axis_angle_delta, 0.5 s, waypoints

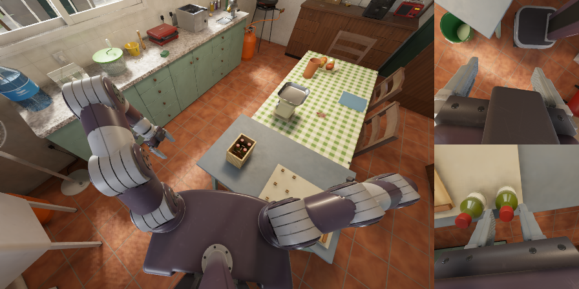R 250 -683 123, 0 0 -100, 86 -52 0, 42. L 361 299 307, -5 -39 -92, -99 14 0, 94. Base. Camera 10 5 953, 52 6 -85, 11 -99 0

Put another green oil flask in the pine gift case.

right position: -0.1 0.1 0.0; rotation: -0.39 -0.92 -0.05 0.5; gripper: 0.0
left position: 0.0 0.0 0.0
base: 0.0 0.0 0.0
